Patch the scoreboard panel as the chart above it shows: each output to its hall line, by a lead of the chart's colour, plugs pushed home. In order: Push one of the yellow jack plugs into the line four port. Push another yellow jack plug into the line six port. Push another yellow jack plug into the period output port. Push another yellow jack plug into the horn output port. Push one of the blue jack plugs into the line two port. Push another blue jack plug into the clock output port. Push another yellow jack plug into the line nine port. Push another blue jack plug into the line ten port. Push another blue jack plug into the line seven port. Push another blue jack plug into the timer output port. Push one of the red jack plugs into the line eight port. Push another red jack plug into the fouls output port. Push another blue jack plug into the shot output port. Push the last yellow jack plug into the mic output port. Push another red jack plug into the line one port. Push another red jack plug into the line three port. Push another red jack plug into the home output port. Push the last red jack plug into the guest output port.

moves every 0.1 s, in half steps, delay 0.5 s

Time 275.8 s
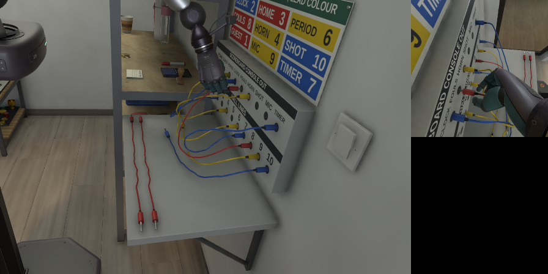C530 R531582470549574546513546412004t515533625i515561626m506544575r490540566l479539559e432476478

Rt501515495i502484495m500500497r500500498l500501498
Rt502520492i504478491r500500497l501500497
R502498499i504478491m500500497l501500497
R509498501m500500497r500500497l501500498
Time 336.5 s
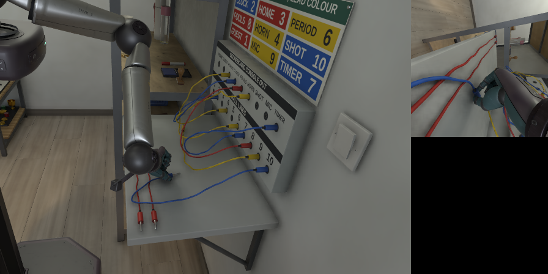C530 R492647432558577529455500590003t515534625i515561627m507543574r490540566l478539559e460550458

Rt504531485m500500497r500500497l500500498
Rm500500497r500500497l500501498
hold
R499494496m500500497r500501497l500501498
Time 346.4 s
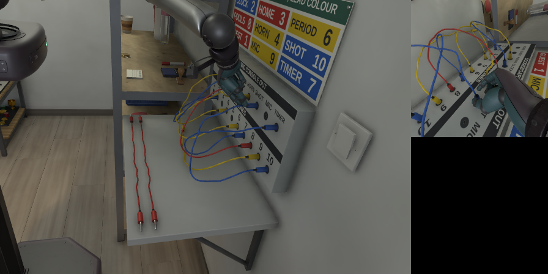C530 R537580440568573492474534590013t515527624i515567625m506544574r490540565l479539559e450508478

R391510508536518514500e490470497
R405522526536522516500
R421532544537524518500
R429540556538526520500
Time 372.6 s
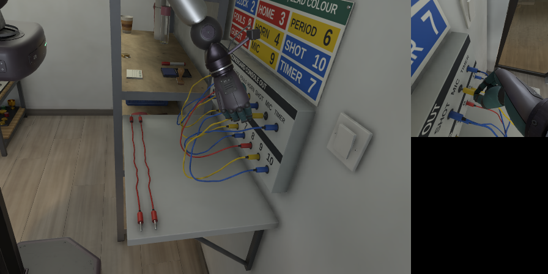C530 R544582424548576543523536410000t515539624i516555626m507544571r490540563l479539557e450471441

R532494515
Rm500500497r500501498l500501498
hold
R522496513
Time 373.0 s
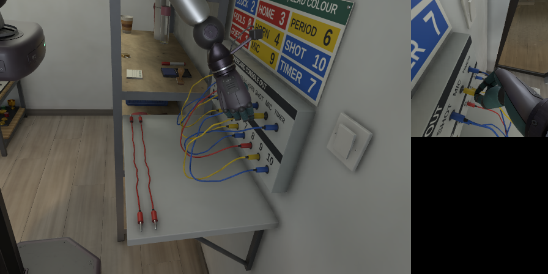C530 R546582425548577543523536410000t514539624i516555626m507544567r490540559l479540554e451472441

Rm500501498r499501499l500501499
hold
hold
R513496512t504517494i503481493r500501500
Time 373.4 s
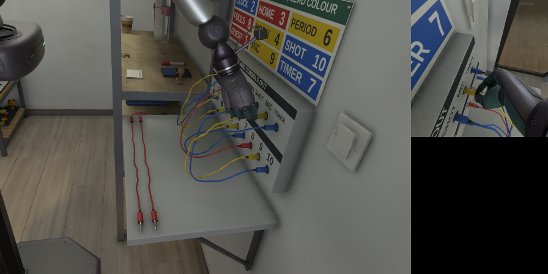C530 R547582425547577542522536409000t513540624i516556626m507544564r490541557l478541552e452473441

R501494508t503510496i502488495m500500502r500500501l500499501
R486490503t503497499i500500498m500498507r500499503l501498505
R469486497t502488501i499509499m500497508r500498508l501497506
R449476496499496498500t501486501i499509499m500499508r500499505l501498506
R430470502498494501500t500490501i499508500
R423468522496488501500i500504500r500500502
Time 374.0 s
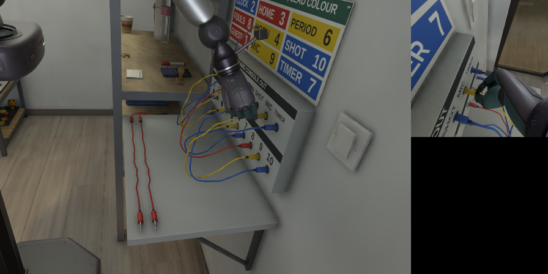C530 R547582425547577542522536409000t513540624i516556626m507545563r490542556l478542551e452473442

R419476547494482502500i500501500m499500502l500500502
R419492573492474501500i500499500r500500502
R415506591491470499500r500500502
R415518602489466500500
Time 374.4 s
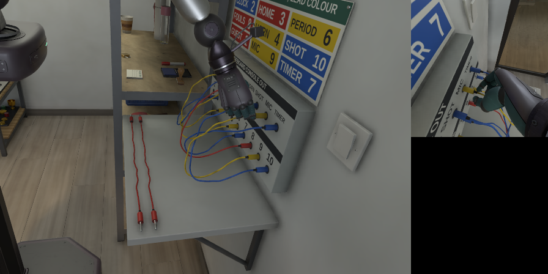C530 R543580425548577543524536410010t515529624i515565625m507543572r490541563l479539558e447467442

R414526604489464500500
R414532604490460497500
R413538601492460497500
R413544601494458496500e467518575
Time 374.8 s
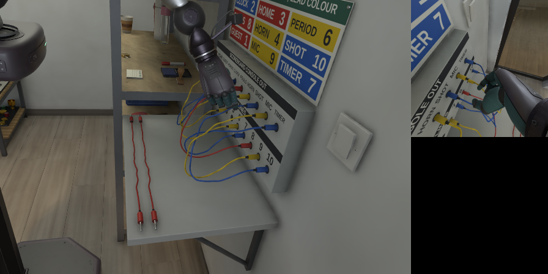C530 R529576433542578545533533412013t515527624i515567625m506543574r490541565l478539560e438461448

R414546598493456494500
R414550598495454493500
R412552594495456493500
R413556592497454493500
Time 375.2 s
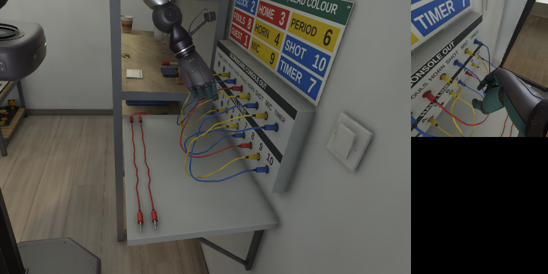C530 R515581452533581549552527419013t515527624i515567625m506543574r490540566l478539560e431461459

R415560589496454491500
R416564588498452490500e471566580
R416564588498452490500
R416566587500452489500
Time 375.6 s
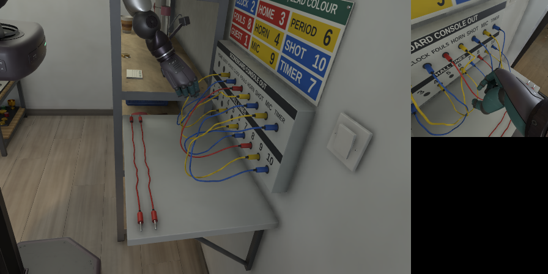C530 R500589469523582552572522434013t515527624i515567625m506543574r490540566l478539560e426466473

R417568584500452489500
R420570581502452489500e467588569
R421572578502452489500
R422574576502454489500
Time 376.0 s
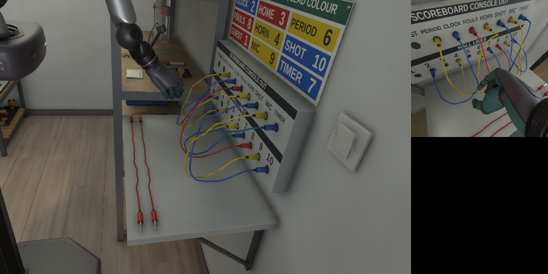C530 R486600485512582555588517455013t515527624i515567625m506543574r490540566l478539560e421476486

R427576571502454489500
R437580563502456489500e469596542
R450584554503460490500e480604531
R464584540502466493500e486598525
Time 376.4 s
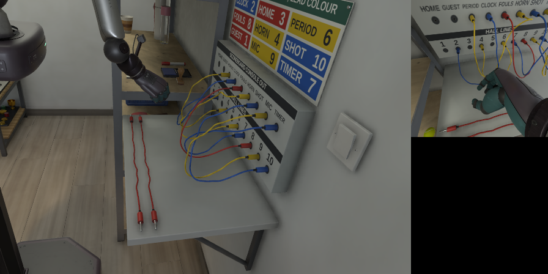C530 R472611499501582557598511482013t515527624i515567625m506543574r490540566l478539560e415490498

R478578526502472493500
R489560515502480495500
R494544507501486497500
R497524503
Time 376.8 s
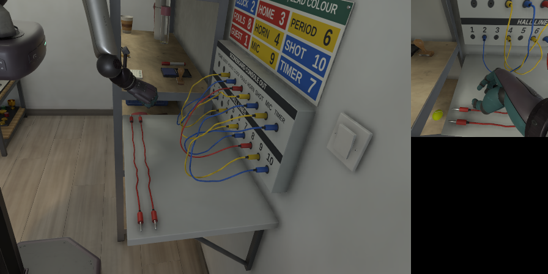C530 R460624512492582557600504508013t515527624i515567625m506543574r490540566l478539560e410506505

hold
hold
hold
hold
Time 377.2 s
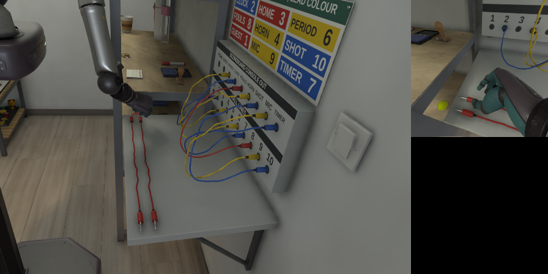C530 R456637517486582556597501524013t515527624i515567625m506543574r490540566l478539560e411519507

hold
hold
R500496496
hold
hold
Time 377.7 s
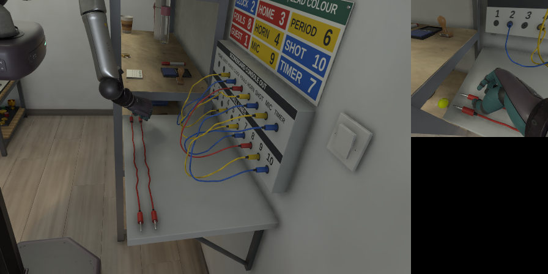C530 R456639517485582555597501526013t515527624i515567625m506543574r490540566l478539560e411521507

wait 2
R497512503
R495524510
R494536513
R496538512
R496532506e491536506
R497524503e490526502
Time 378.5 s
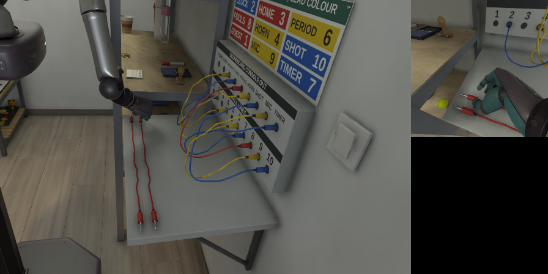C530 R456639517485582555597501526013t515527624i515567625m506543574r490540566l478539560e411521507

Re492518501
hold
hold
hold
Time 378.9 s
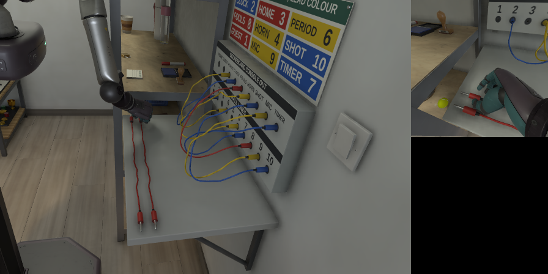C530 R455645519484582555597501526013t515527624i515567625m506543574r490540566l478539560e411526507

hold
R497502499t500505500i500496500
hold
R497504499i500495500
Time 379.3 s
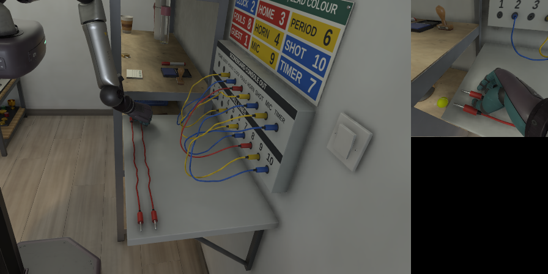C530 R455647520485582555597501526013t515527624i515567625m506543574r490540566l478539560e410528507

Rt499504500i500495500
R497504499500500500500t499504500i500494500
R495504498t499504500i500494500
Rt499504500i500493500
R495504498t500505498i501492497
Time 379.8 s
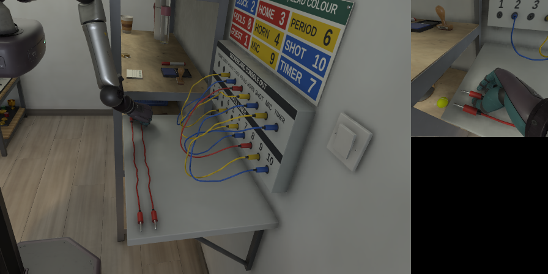C530 R455647520485582555597500526008t516531624i515565626m506543574r490540566l478539560e410528507

Rt501518493i503480492m500500497r500500498l501501498
Rt503529487i506470485r500500497
Rt503533484i506468483m500500497l501500497
Rm500500497r500500497l501500497
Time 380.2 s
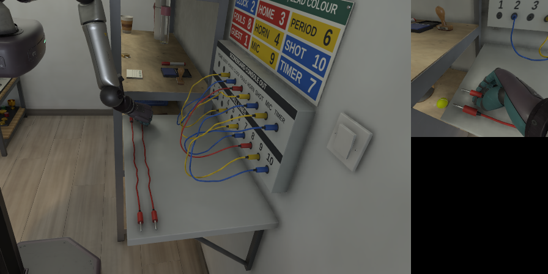C530 R456647520485582556597500526004t516534625i516561627m506543575r490540566l478539560e410528507

Rm500500497r500500497
Rt503531485i506468483m500500497r500500497l500500498
Rm500500497r500500497l500500498
hold
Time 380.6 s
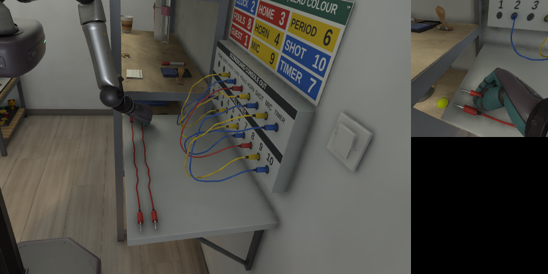C530 R455647520485582556597500526001t516535624i516558625m506544572r490541564l479540558e410528507

R497494497m500500497r500501497l500501498
R496478495
R493454492499502503500m500500497l500501498
R491426488498504507500t503525489i505475488m500500497r500501498l500501498e494420502
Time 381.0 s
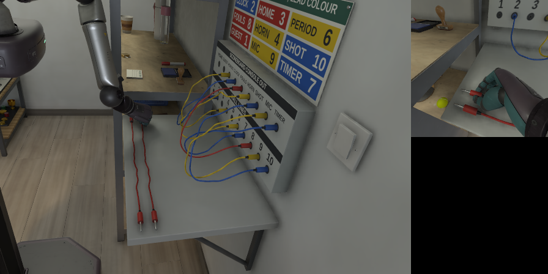C530 R455647520485582556597500526000t516536624i516558626m506544569r490540560l479540555e410528507

R488406479497508514500t502517494i503483493e499392496
R486392471495512519500t502514495i503485494m500501498r500501499l500501499e504374483
R494392472494518524500r499502499e514362471
R508400482496524527500t502517494i503483493e524362456
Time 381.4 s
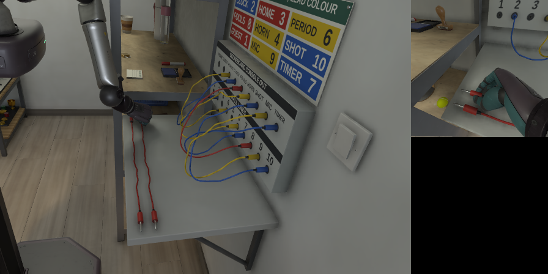C530 R455646520485582555597501526000t516536624i516558625m506544566r490541557l478541553e410525507

R529418504496530527500t502520493i503479492e530378450
R547442527498536527500t502523491i503477490e530406452
R559462548498540522500t502520493i503480492e528436461
R566480558499544520500t503518493i501482492e520464475
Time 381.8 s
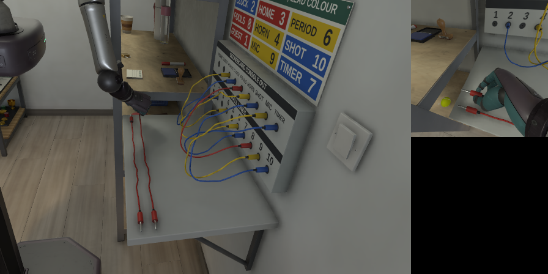C530 R453631516481582554598509520002t516535624i516559626m506545563r490542556l478542551e411506506

R563490561500546515500t505514495i498485494
R558498561503546512500t506516494i499483493
R552500557504548509500t506517494
R548504550503548507500t504516495i502486495
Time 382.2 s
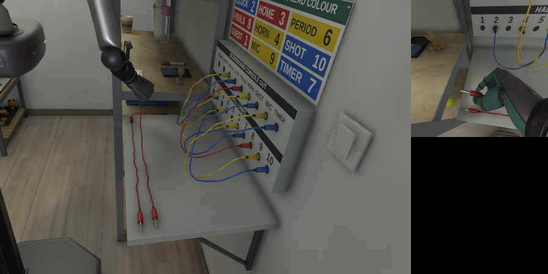C530 R458618518479580557597524502001t514535624i519558626m506545562r490543555l478542551e416488498

R548504541502548506500
R551502532502548506500
R555498519503548503500
R561494508503550501500
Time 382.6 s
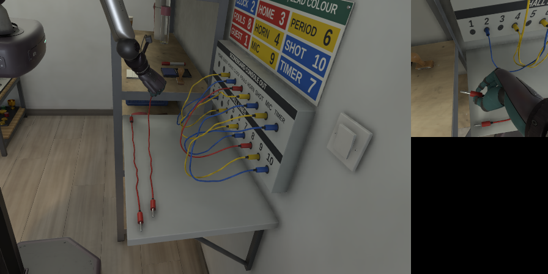C530 R469616529487578561592533477002t516535624i516558625m506545562r490543555l478542551e416487497

R565492501502550499500
R568488499502550499500
R569488496503548501500
R569488495503548501500
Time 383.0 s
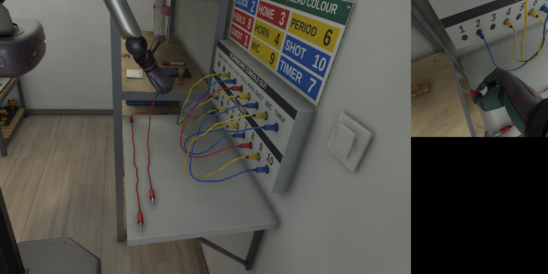C530 R479617536502577564580537453002t517535624i516559626m506545562r490543555l478542551e412492501

R569488495503548501500e503552512
R569488496502550499500e510556509
R568488497502548499500e519554503
R562490495502542499500e522556502
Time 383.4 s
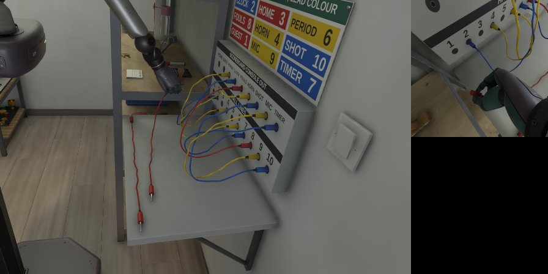C530 R492616536522576561561538431002t517535624i516559626m506545562r490543555l478542551e407500505

R550492496503534501500
R535494495503524501500
R520494496503516501500
hold
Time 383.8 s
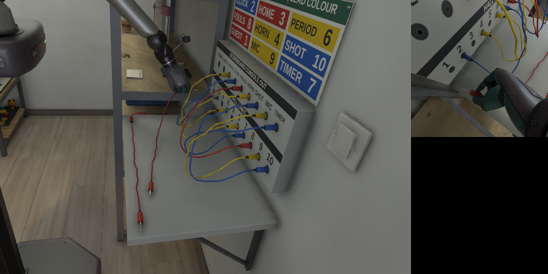C530 R503614536536575555542539418002t517535624i516559626m506545562r490543555l478542551e408509507

hold
R499498498
hold
hold
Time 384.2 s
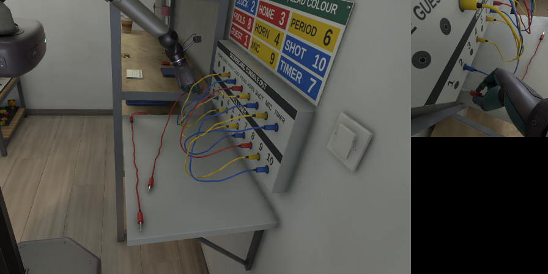C530 R512613535546575547524541412002t517535624i516559626m506545562r490543555l478542551e412515507

R503500497499496498500
R507500497501494497500
R514500497501494497500
R517498500501494497500t501516495
R515498500
R513498499
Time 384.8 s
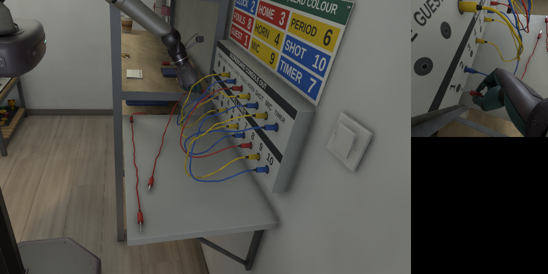C530 R513613535547575547523541412002t517535624i516559626m506545562r490543555l478542551e412515506

hold
hold
hold
hold
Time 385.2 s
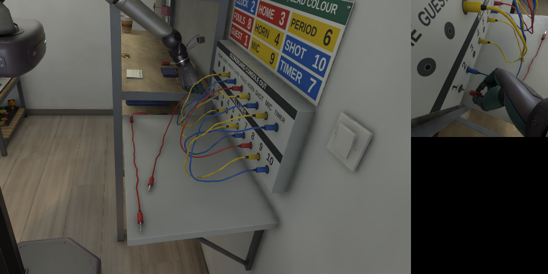C530 R515613535546574549527541413002t516535624i516559626m506545562r490543555l478542551e414516506

hold
hold
hold
hold
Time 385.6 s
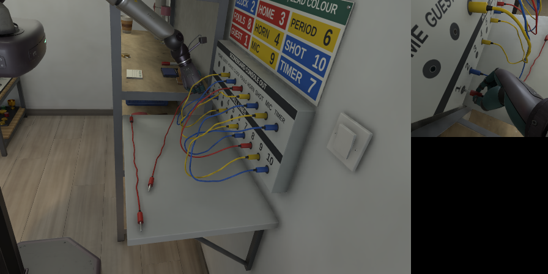C530 R517613536546574549528541413002t516535624i516559626m506545562r490543555l478542551e415516506

R503496501
R510496503
R514496503
R516496502
R516494502t503517494i503483494
R516494502t504520492i504480492
R514496503t505523490i505476490
R509498501t504526488i504473487
Rt505529487i506470486
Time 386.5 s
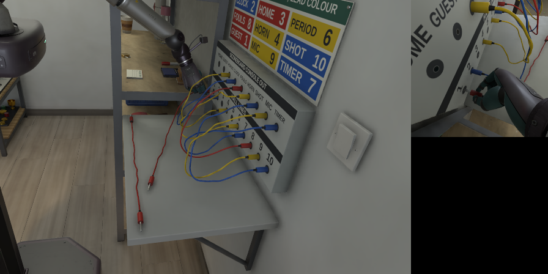C530 R518613536546574549527540413002t515535624i516559626m506545562r490543555l478542551e416517505

Rt506531485i507468483
hold
hold
hold
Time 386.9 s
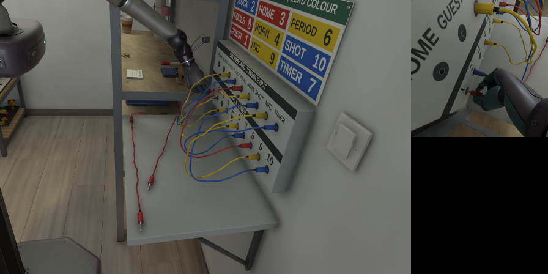C530 R520613537546574549527540413001t515536624i516559626m506545562r490543555l478542551e418518504

R500498500t503517494i503483494
R497500499t500499500i500500501
R493502498t500498500i500502500
R486504497t500496500i500503499
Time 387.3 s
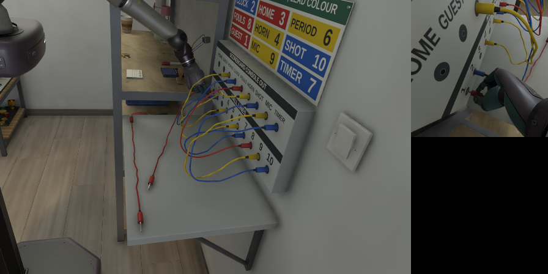C530 R520613537546574549527540413001t515536624i516558625m506545562r490543555l478542551e418518504

R472504494t500495500i499505499m500500502r500499502l500499501
R461500489t500495500i499505499m500499507r500498506l501497503
R468496489i499502500m500499505r500499504l500499504
R480496493t500499500m500499507r500499506l501499503
Ri500499500m500500505r500499505l501499505
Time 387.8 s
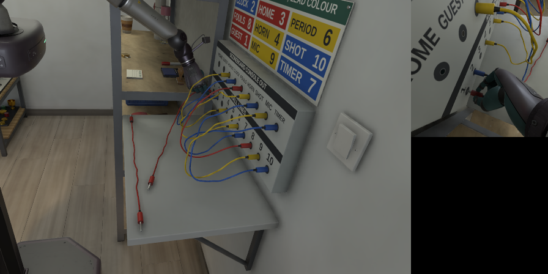C530 R519613537546574549527541413005t515533624i516561626m506545562r490543555l478542551e417518505

Rm500500505
Rr500499503l501500504
Rm500500502l500500502
Rt500504500i500496500
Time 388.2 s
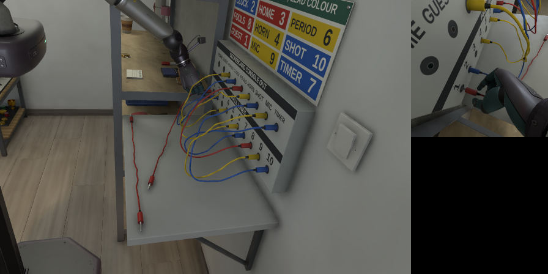C530 R514613536546574549528541413011t515529624i515566625m506544567r490542560l478540554e413515506

Rm500500501
Rt500504500i500496500
Rt500504500i500495500
hold
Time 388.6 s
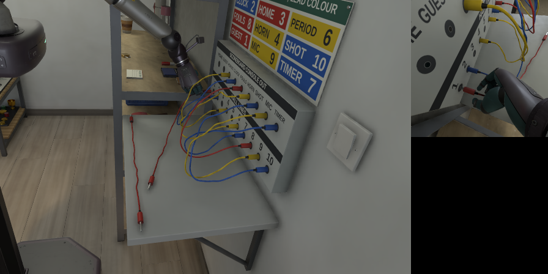C530 R514614536546574549528541413010t515529624i515565625m506543573r490540565l479539559e413515506

Rt500503500i501495500
Rt500504500i501495500
Ri501495500
Rt500504500i500501500
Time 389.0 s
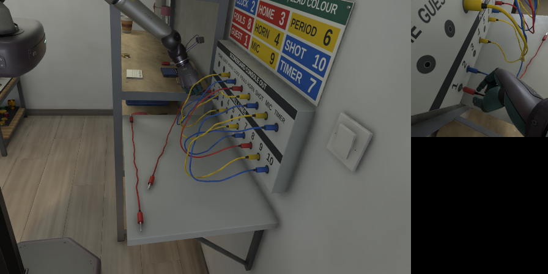C530 R514614536546574549528541413004t515533624i515561625m506543574r490540566l478539559e413515506

Rt500503499i500495498
Rt501510497i502488496m500500498r500501498l501501498
Rt502515494i503481493m500500497r500500497
R504498499t502516494i504481493m500500497l501501497
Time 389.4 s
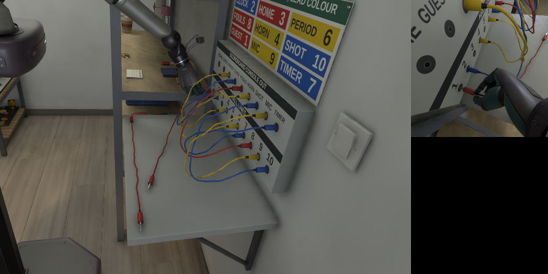C530 R514614536546574549528541413000t515537624i516556626m506543574r490540566l478539559e413515506

R509496501m500500497r500500497
R519496503m500500497r500500497l500500498
R532492511t498518493i494484493m500500497r500500497l500500498
R541492516i492486494m500500497r500500497l500500498
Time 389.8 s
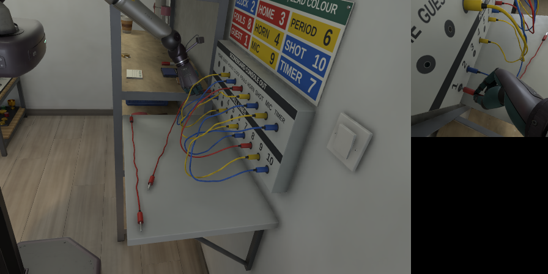C530 R514614536546574549527541413000t515538624i516555626m506543572r490541564l479540558e413515506

R545492517
R537494513i502484493m500500497r500501497l500501498
hold
hold
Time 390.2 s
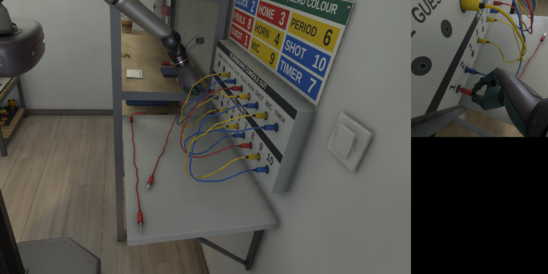C530 R515614535546575548526540412000t515536625i521551625m506543568r490540560l479540555e414516506

Rm500501498r500501499l500501498
hold
hold
R514496508t505516495i503485494l500500501
